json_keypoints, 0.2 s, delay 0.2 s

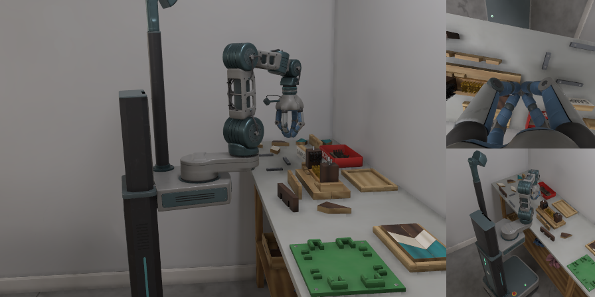R 455 120 1042, 0 0 -100, 71 71 0, 12, tips 0 -13 157, 15 0 157, 0 18 157, -16 0 157. Base. Camera -193 -1597 1407, 21 95 -22, 98 -22 -3
{"arm": {"points": [455.8, 120.1, 1162.4, 444.1, 109.0, 1042.4, 466.8, 131.6, 1042.4], "thumb": [0.0, -13.3, 156.8], "index": [14.7, 0.0, 156.8], "middle": [0.0, 17.7, 157.1], "ring": [-15.8, 0.0, 156.9]}, "base": [0.0, 0.0, 0.000]}

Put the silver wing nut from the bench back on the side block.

{"arm": {"points": [533.8, 79.9, 1162.2, 530.2, 70.8, 1042.2, 537.7, 89.3, 1042.2], "thumb": [0.0, -7.3, 153.8], "index": [3.7, 0.0, 151.2], "middle": [0.0, 5.0, 150.7], "ring": [-4.9, 0.0, 151.1]}}
